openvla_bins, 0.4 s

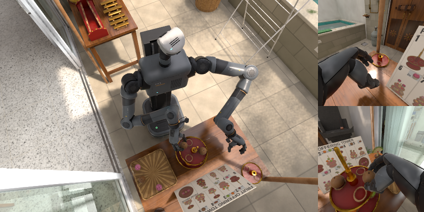R 149 241 1074, 58 56 59, -48 82 -31, 36, tips 16 19 123, 26 72 124, 6 72 124, -14 42 56. L 499 293 1131, -2 83 55, -100 -7 6, 57, tips 17 -10 124, 27 -83 125, 6 -83 125, -13 -40 66. Base. Camera 1335, -3 -37 -93

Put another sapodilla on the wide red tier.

152 110 133 126 120 103 57 128 128 128 128 128 128 128 128 128 128 128 128 128 128 128 128 128 128 151 128 128 128 128 128 128 128 128 128 128 128 128 128 128 128
